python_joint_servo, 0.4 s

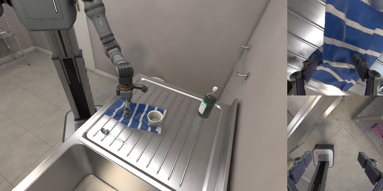R joints 57 0 59 0 -116 0, 641 -217 201, 0 0 -100, 0 -100 0, 106. L joints 18 17 86 14 -102 74, 510 332 12, 1 5 -100, 97 -24 0, 84. Torso joints 829. Camera 1059 226 601, -71 24 -67, 28 96 5
right.servo_j([0.986, 0.000, 1.034, -0.001, -2.019, 0.000])
right.gripper.move(0.106)
left.servo_j([0.307, 0.298, 1.493, 0.239, -1.785, 1.289])
left.gripper.move(0.084)
torso.move(0.829)

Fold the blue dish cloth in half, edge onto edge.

right.servo_j([0.989, -0.001, 1.030, -0.001, -2.018, 0.000])
left.servo_j([0.311, 0.297, 1.475, 0.246, -1.769, 1.286])
left.gripper.move(0.088)
